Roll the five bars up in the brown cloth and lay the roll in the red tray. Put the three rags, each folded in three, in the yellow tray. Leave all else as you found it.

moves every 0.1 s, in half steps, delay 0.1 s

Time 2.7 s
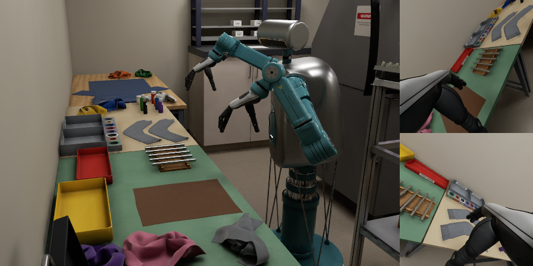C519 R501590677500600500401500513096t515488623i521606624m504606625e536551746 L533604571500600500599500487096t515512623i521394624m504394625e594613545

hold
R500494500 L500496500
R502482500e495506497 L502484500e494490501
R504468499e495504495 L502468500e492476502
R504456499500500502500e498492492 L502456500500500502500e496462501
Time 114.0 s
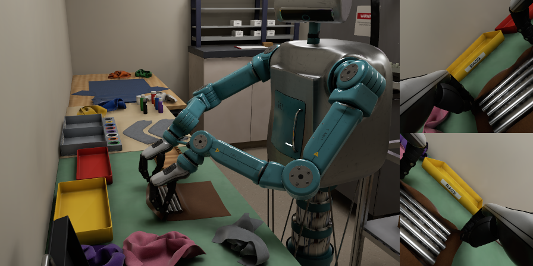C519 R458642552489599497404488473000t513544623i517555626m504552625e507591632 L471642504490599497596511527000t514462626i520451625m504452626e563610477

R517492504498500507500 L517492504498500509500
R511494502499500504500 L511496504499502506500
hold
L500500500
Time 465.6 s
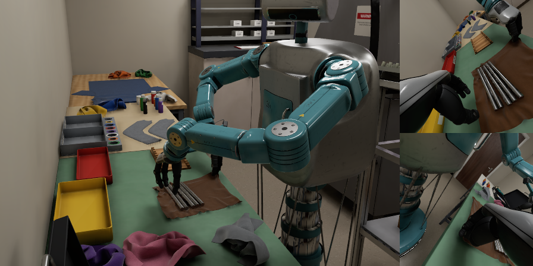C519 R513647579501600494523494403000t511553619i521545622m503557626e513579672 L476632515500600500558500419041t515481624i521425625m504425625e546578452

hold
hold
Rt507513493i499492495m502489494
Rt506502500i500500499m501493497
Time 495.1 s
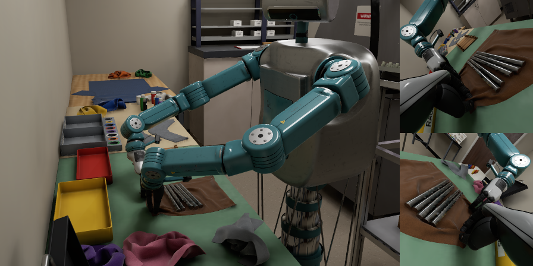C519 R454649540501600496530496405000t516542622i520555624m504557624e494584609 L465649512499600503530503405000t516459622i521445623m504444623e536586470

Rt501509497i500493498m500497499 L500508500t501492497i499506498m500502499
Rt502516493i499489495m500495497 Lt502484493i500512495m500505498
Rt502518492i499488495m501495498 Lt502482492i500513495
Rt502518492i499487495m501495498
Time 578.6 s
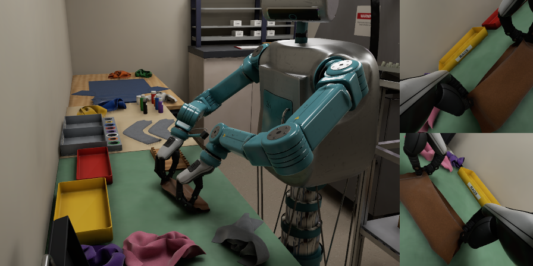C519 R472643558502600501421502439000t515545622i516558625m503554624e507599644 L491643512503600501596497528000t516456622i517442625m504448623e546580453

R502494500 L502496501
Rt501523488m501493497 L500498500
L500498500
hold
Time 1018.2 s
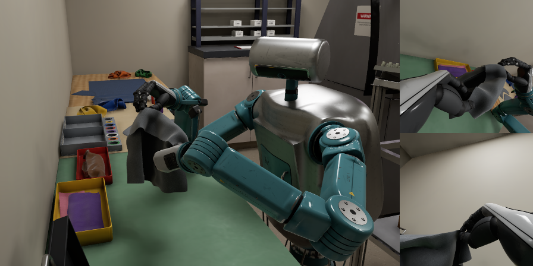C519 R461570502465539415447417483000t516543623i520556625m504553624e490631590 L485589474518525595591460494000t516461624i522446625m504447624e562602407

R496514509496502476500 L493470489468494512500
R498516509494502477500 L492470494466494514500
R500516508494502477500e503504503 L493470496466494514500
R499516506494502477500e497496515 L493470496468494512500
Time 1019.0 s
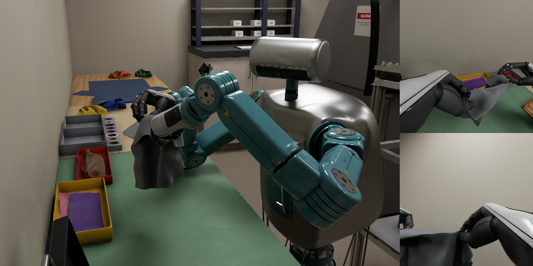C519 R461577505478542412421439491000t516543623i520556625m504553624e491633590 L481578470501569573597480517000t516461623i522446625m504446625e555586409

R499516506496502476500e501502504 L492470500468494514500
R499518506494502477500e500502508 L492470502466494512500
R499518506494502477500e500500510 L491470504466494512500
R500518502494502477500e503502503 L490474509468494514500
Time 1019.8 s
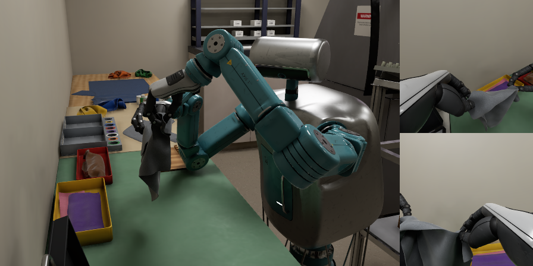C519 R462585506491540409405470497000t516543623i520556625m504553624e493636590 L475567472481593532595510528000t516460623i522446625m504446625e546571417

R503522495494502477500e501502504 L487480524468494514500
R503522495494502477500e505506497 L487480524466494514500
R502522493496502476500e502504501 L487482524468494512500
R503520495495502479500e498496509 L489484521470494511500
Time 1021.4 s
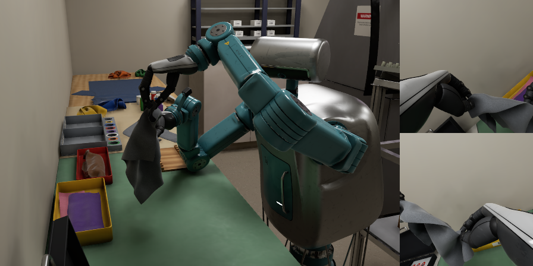C519 R463593504501534406400500499000t516543623i520556625m504553624e494637591 L470560479464593491589537525000t516460623i522446625m504446625e538557430

hold
hold
hold
hold
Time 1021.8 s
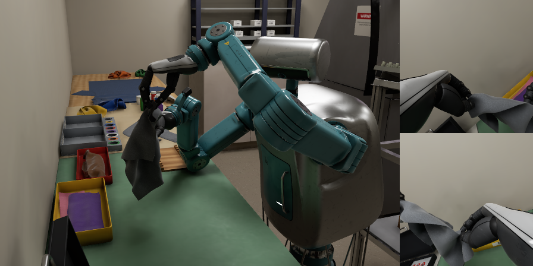C519 R463593504501534406400500499000t516543623i520556625m504553624e494637591 L470560478464593491589537525000t516460623i522446625m504446625e538557430

hold
hold
hold
hold
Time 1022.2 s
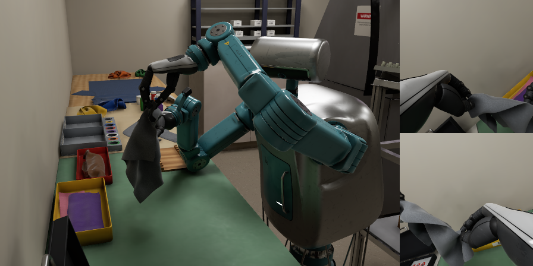C519 R463593504501534406400500499000t516543623i520556625m504553624e494637591 L470560478464593491589537525000t516460623i522446625m504446625e538557430

hold
hold
hold
hold
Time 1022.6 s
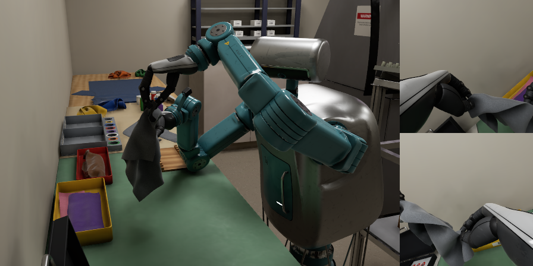C519 R463593504501534406400500499000t516543623i520556625m504553624e494637591 L470560478464593491589537525000t516460623i522446625m504446625e538557430

hold
hold
Rt500508497i500492497m500499499
Rt499497500i500499499m500504500
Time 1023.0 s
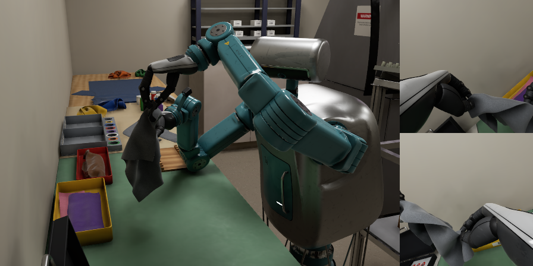C519 R463593504501534406400500499000t516543623i520556625m504553624e494637591 L470560478464593491589537525000t516460623i522446625m504446625e538557430

Rt499492502i501502500m500506501
Rt499491502i500503500
Rt499493502
Rt500495501i500504501m500503501
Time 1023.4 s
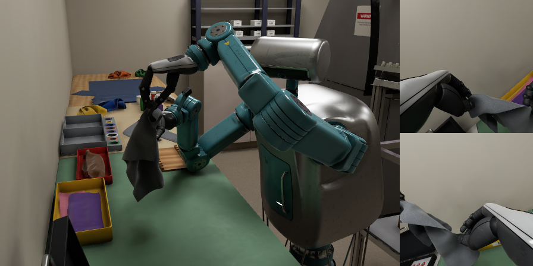C519 R463593504501534406400500499008t515536624i521559625m504559625e494637591 L470560478464593491589537525000t516460623i522446625m504446625e538557430

Rt500497500i500502500
Rm500502500
hold
Rt500497500i500503500m500503500
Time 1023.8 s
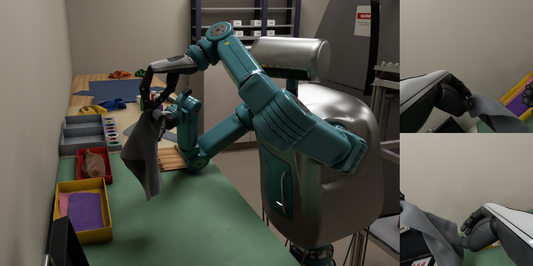C519 R463593504501534406400500499014t515532624i521561625m504561625e494637591 L470560478464593491589537525000t516460623i522446625m504446625e538557430

hold
Rt500498500
hold
Rt500498500i500502500m500502500
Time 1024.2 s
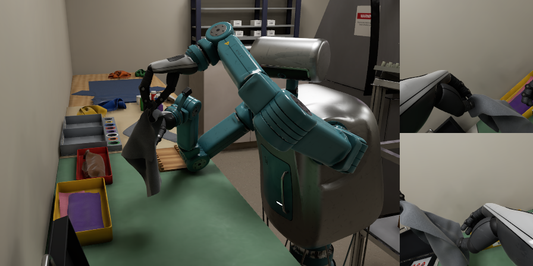C519 R463593504501534406400500499019t515530624i521564625m504564626e494637591 L470560478464593491589537525000t516460623i522446625m504446625e538557430

Ri500502500
Rm500502500
hold
R500502502t500498500i500501500m500501500
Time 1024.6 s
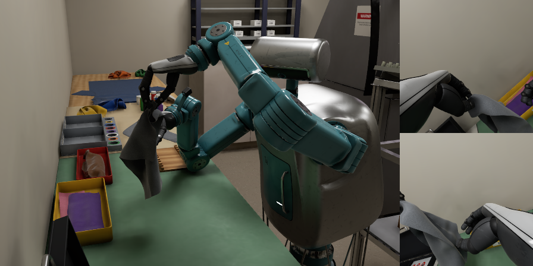C519 R463593504501534406400500499022t515528624i521566625m504566626e494637591 L470560478464593491589537525000t516460623i522446625m504446625e538557430

R500506510
R500510518
R500520525 L499500502
R497528532
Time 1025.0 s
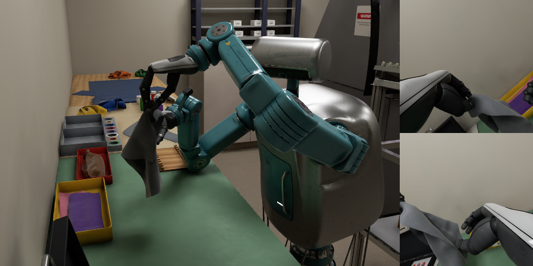C519 R464593505500534406400499499025t515527624i521566625m504566626e494637593 L470560477464593491589537525000t516460623i522446625m504446625e539557430

R498498507498500500500
R498500507
hold
hold
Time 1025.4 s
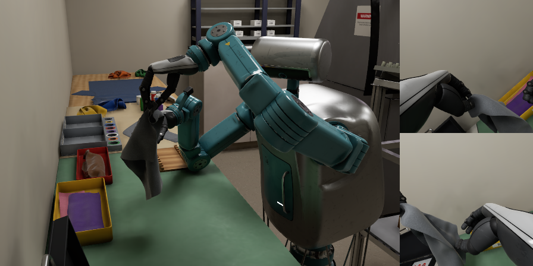C519 R464592505500533406400498499025t515527624i521566625m504566626e494637593 L470560478464593491589537525000t516460623i522446625m504446625e538557430

L497498505
R497502505500500500500e496496507
Re493490514
Re492486516
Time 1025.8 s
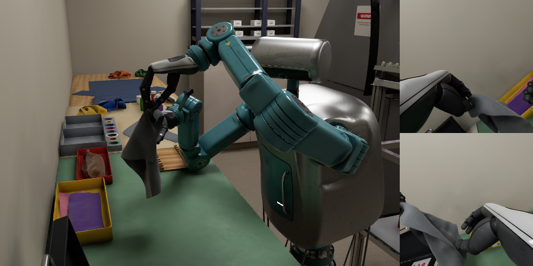C519 R464592506500533406400498499025t515527624i521566625m504566626e494637593 L470560478464593491589537525000t516460623i522446625m504446625e538557430

hold
hold
hold
hold
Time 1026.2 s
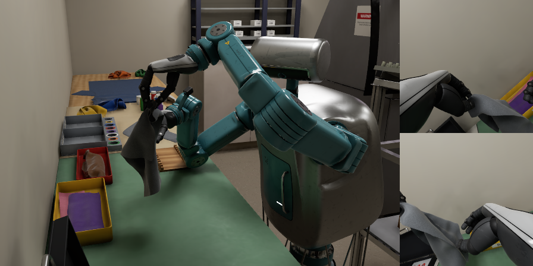C519 R464592506500533406400498499025t515527624i521566625m504566626e493636595 L470560479464593491589537525000t516460623i522446625m504446625e538557430

hold
R500500500
hold
hold
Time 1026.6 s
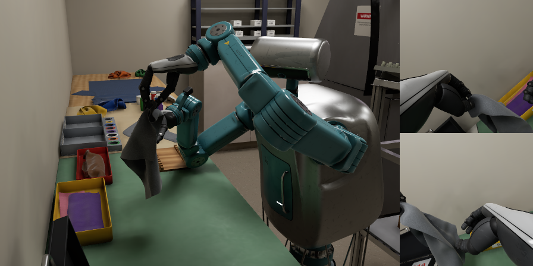C519 R464592506500533406400498499025t515527624i521566625m504566626e493636595 L470560479464593491589537525000t516460623i522446625m504446625e538557430

hold
hold
hold
hold
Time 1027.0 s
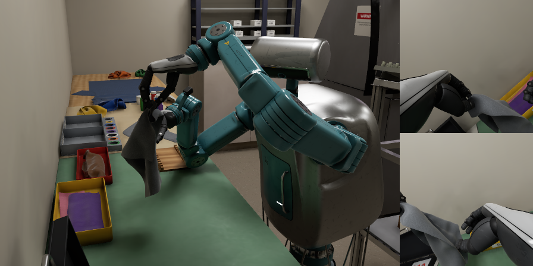C519 R464592506500533406400498499025t515527624i521566625m504566626e493636595 L470560478464593491589537525000t516460623i522446625m504446625e538557430

hold
hold
hold
hold
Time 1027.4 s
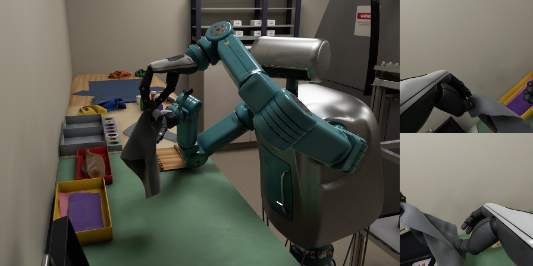C519 R464592506500533406400498499025t515527624i521566625m504566626e493636595 L470560478464593491589537525000t516460623i522446625m504446625e538557430

hold
hold
hold
hold
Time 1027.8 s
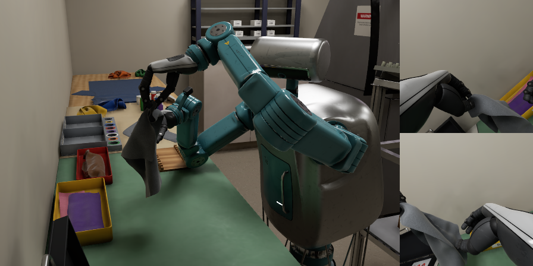C519 R464592506500533406400498499025t515527624i521566625m504566626e493636595 L470560478464593491589537525000t516460623i522446625m504446625e538557430

hold
hold
hold
hold
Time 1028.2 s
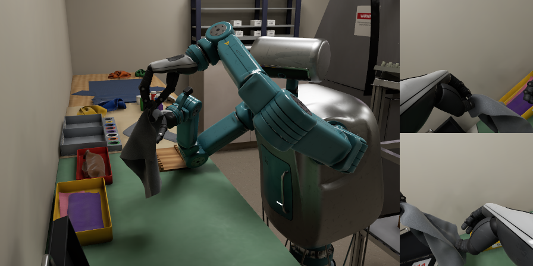C519 R464592506500533406400498499025t515527624i521566625m504566626e493636595 L470560478464593491589537525000t516460623i522446625m504446625e538557430

hold
hold
hold
hold
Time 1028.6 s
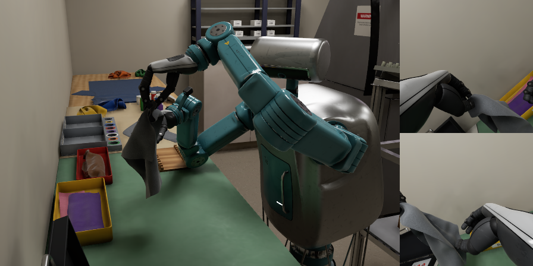C519 R464592506500533406400498499025t515527624i521566625m504566626e493636595 L470560478464593491589537525000t516460623i522446625m504446625e538557430

hold
hold
hold
hold
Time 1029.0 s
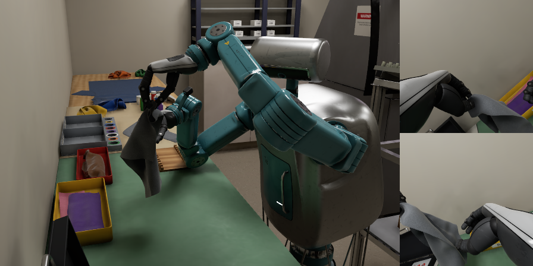C519 R464592506500533406400498499025t515527624i521566625m504566626e493636595 L470560478464593491589537525000t516460623i522446625m504446625e538557430

hold
hold
hold
hold
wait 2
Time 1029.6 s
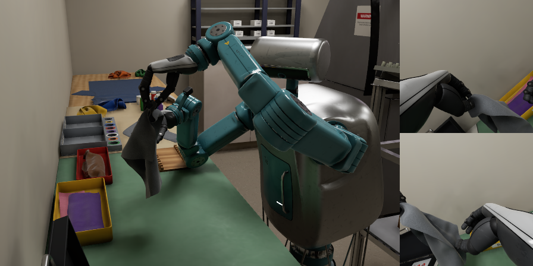C519 R464592506500533406400498499025t515527624i521566625m504566626e493636595 L470560478464593491589537525000t516460623i522446625m504446625e538557430

hold
hold
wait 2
Re486478528
Re470450556
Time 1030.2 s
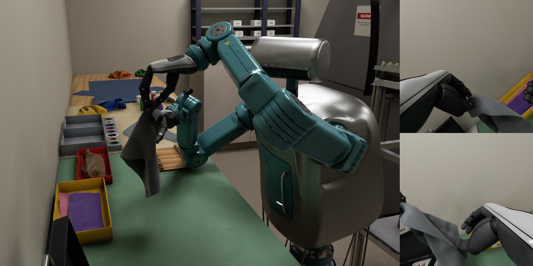C519 R464592506500533406400498499025t515527624i521566625m504566626e493636595 L470560478464593491589537525000t516460623i522446625m504446625e538557430

Re469436567
R500500500e472430562
Re477426557
Re482424552
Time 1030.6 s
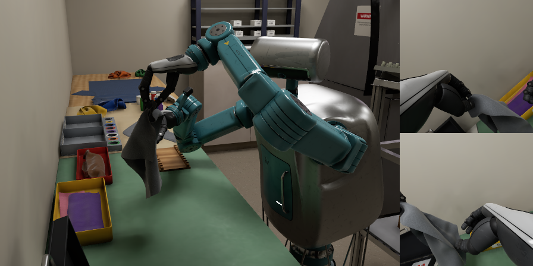C519 R464592506500533406400498499025t515527624i521566625m504566626e487623608 L470560479464593491589537525000t516460623i522446625m504446625e538557430

Re486424544
Re490424537
Re493424532
Re496424526
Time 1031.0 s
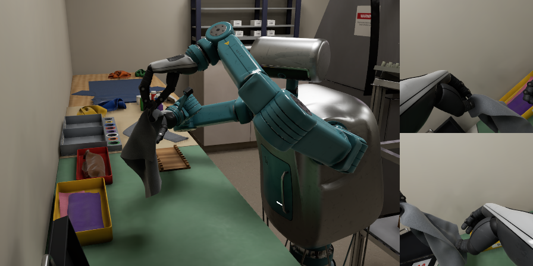C519 R464592506500533406400498499025t515527624i521566625m504566626e484607617 L470560479464593491589537525000t516460623i522446625m504446625e538557430

Re498444517
hold
hold
hold
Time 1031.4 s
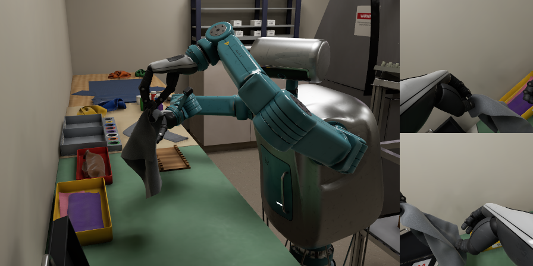C519 R464592506500533406400498499025t515527624i521566625m504566626e483596621 L470560478464593491589537525000t516460623i522446625m504446625e538557430

R499498502500498500500 L500498500500502500500
R499498502500496500500 L500498500500504500500
R495496503500492500500 L500498498500510500500
R493494504502488500500 L499496496500514500500
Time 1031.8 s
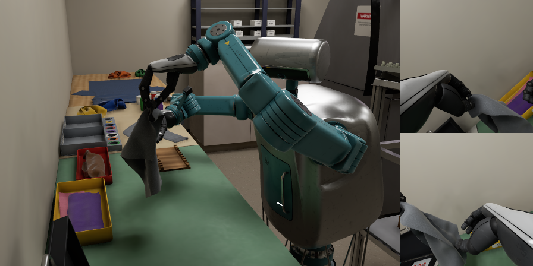C519 R464592506501533406400498498025t515527624i521566625m504566626e483596622 L470559479464593491590537523000t516460623i522446625m504446625e539557430

R491492504502486500500 L497494495500518500500
R489492507500484500500 L497492495500520500500
R487492507500482500500 L497492497500520500500
R489490507500482500500 L497492497500520500500
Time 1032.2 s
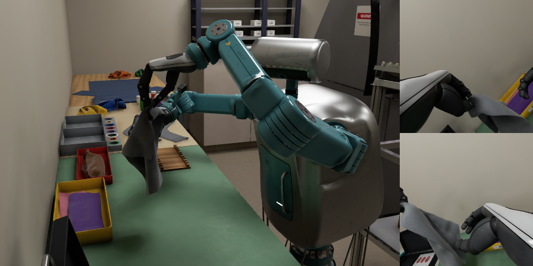C519 R462590507511534406401498488025t515526624i521566625m504566626e485594625 L469558478463593496592537512000t516460623i522446625m504446625e540560427

R489492507500482500500 L495494497500522500500
R489492507500482500500e507470513 L495494495500522502500
R489492507502484500500e507468511 L497492495500520502500
R489488507502484500500t500501500 L497492497500520500500
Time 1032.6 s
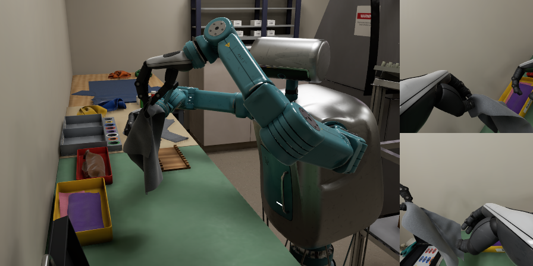C519 R460588508524534409403499474025t515526624i521566625m504566626e486589628 L468557477462593501593538497000t516460623i522446625m504446625e541563424

R489492507501482498500 L497492497500520500500
R487492507500482500500 L497494495502520500500
R487490507500484500500e500492498 L497494495500522500500
R489490505500484500500e496502493 L497492497500522500500
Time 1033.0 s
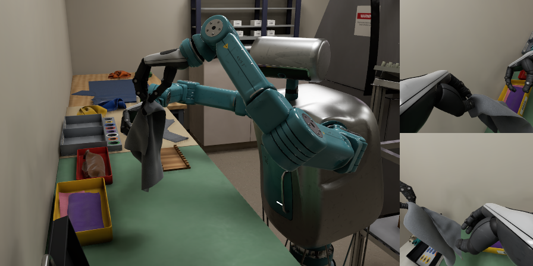C519 R458586510535534413407499462024t515527624i521566625m504566626e487585629 L468555477463593507591538483000t516460623i522446625m504446625e542565423

R489490505500484500500e493514487 L495492497500520500500
R491492504500482500500e490522484 L495492497500520500500
R491492504500482500500 L495494497500520500500
R491492506500482500500 L497492497500520500500
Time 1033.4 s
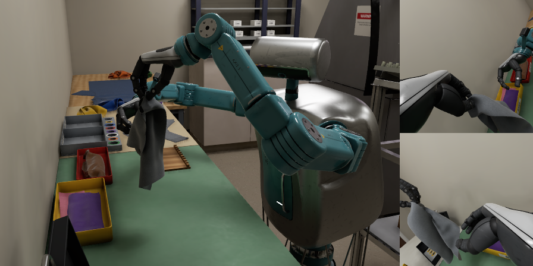C519 R456584511546534418413499451024t515527624i521566625m504566626e486587627 L467553476465593513587538469000t516460623i522446625m504447625e541566422

R491490506500484500500 L497492497500520500500
R493492504500486500500 L497494497500516500500
R494496501500490500500 L497498497500510500500
R497498503 L498500499500506500500
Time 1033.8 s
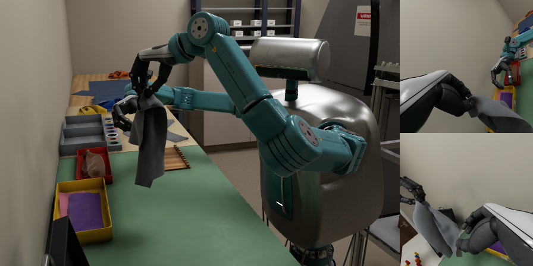C519 R455582513555534424419499441024t515527624i521566625m504566626e484591622 L467552476467593517582538457000t516460623i522446625m504447625e540568423

R499498502500498500500
L500498500
hold
hold
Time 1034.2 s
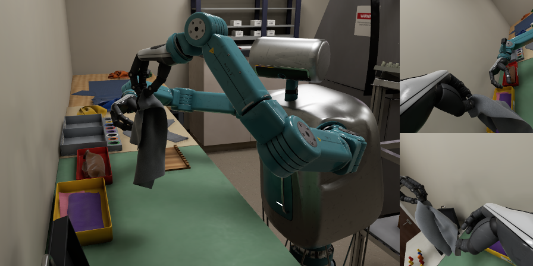C519 R454582513557534426421500439024t515527624i521566625m504566626e483591621 L466552475467593518581538455000t516460623i522446625m504447624e540568423

hold
hold
hold
hold
hold
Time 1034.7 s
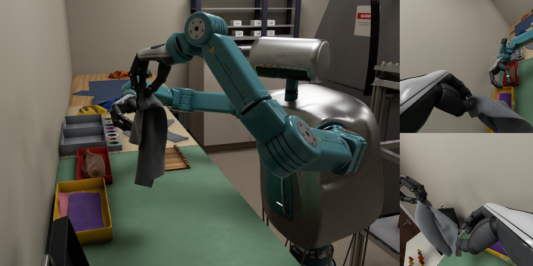C519 R454582513557534425421500439024t515527624i521566625m504566626e483591621 L466552475467593518581538455000t516460623i522446625m504447624e540568423

hold
hold
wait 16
L502452491
L506404482e496436536
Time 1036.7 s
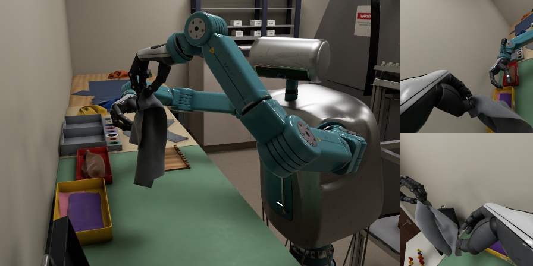C519 R454582513557534425421500439024t515527624i521566625m504566626e483591621 L466551475467593518581537455000t516460623i522446625m504447624e540568423

L509382479e501416549
L507392480e505418554
L503434487
L500488498500502500500
